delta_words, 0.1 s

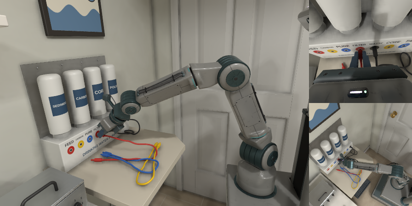R -243 343 718, -65 68 34, 46 0 89, 12. Base. Camera 424, -2 29 96, 100 6 0

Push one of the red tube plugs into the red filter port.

R left 12 up 1 away 11 tipaway 1 tipleft 2 close 11 B500500500
